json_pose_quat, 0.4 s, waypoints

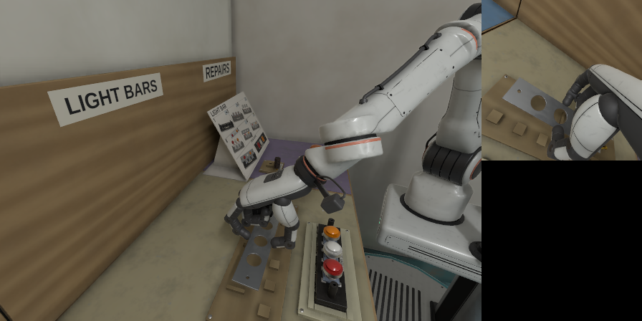R 414 516 75, 1 1 -100, 97 23 1, 27, tips 23 33 156, 23 100 157, 9 63 92, -14 60 83, -31 58 75. Base. Camera 239 851 471, 50 -74 -45, -83 -56 0
{"arm": {"position": [0.414, 0.516, 0.075], "rotation": [0.001, -0.618, -0.786, -0.008], "gripper": 0.027, "thumb": [0.023, 0.033, 0.156], "index": [0.023, 0.100, 0.157], "middle": [0.009, 0.063, 0.092], "ring": [-0.014, 0.060, 0.083], "little": [-0.031, 0.058, 0.075]}, "base": [0.000, 0.000, 0.000]}

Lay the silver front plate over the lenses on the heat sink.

{"arm": {"position": [0.341, 0.469, 0.102], "rotation": [0.004, -0.619, -0.785, -0.003], "gripper": 0.023, "thumb": [0.023, 0.036, 0.156], "index": [0.023, 0.098, 0.157], "middle": [0.009, 0.062, 0.095], "ring": [-0.014, 0.058, 0.086], "little": [-0.030, 0.058, 0.077]}}
